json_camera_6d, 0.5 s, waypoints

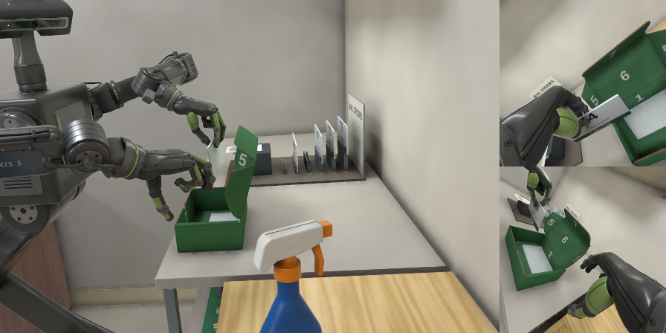R -115 60 834, 35 79 50, 70 -58 42, 76, tips 15 1 124, 24 92 125, 7 92 126, -10 40 66, -21 39 60. L -93 -61 1159, 34 90 26, -94 31 14, 0, tips 15 -39 124, 24 -53 125, 6 -54 125, -10 -42 56, -22 -42 51. Base. Camera 1272, -7 -95 -29
{"right": {"position": [-0.115, 0.060, 0.834], "rotation": [-0.624, -0.203, 0.755, 0.697, -0.582, 0.419], "gripper": 0.076, "thumb": [0.015, 0.001, 0.124], "index": [0.024, 0.092, 0.125], "middle": [0.007, 0.092, 0.126], "ring": [-0.010, 0.040, 0.066], "little": [-0.021, 0.039, 0.060]}, "left": {"position": [-0.093, -0.061, 1.159], "rotation": [-0.042, 0.295, -0.954, -0.941, 0.310, 0.137], "gripper": 0.000, "thumb": [0.015, -0.039, 0.124], "index": [0.024, -0.053, 0.125], "middle": [0.006, -0.054, 0.125], "ring": [-0.010, -0.042, 0.056], "little": [-0.022, -0.042, 0.051]}, "base": [0.000, 0.000, 0.000]}

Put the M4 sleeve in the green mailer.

{"right": {"position": [-0.115, 0.059, 0.834], "rotation": [-0.624, -0.203, 0.755, 0.697, -0.582, 0.419], "gripper": 0.076, "thumb": [0.015, 0.001, 0.124], "index": [0.024, 0.092, 0.125], "middle": [0.007, 0.092, 0.126], "ring": [-0.010, 0.040, 0.066], "little": [-0.021, 0.039, 0.059]}, "left": {"position": [-0.094, -0.013, 1.046], "rotation": [-0.046, 0.288, -0.956, -0.881, 0.440, 0.175], "gripper": 0.000, "thumb": [0.018, -0.053, 0.119], "index": [0.022, -0.046, 0.123], "middle": [0.005, -0.049, 0.122], "ring": [-0.010, -0.043, 0.056], "little": [-0.021, -0.042, 0.051]}, "base": [0.000, 0.000, 0.000]}
